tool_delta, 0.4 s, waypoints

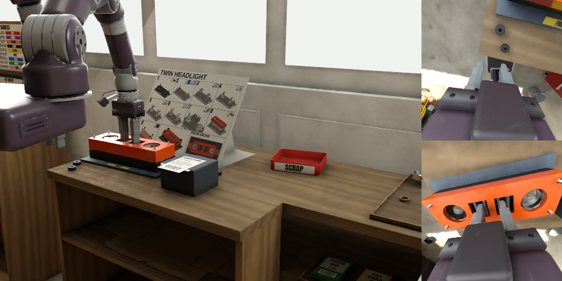R -259 385 1406, 0 100 0, 83 0 -56, 35. L -476 379 1346, 1 100 1, 84 0 -54, 37. Base. Camera 470, 0 27 96, 100 1 0

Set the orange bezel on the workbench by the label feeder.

R500500504500500500500 L500500500 B500500500
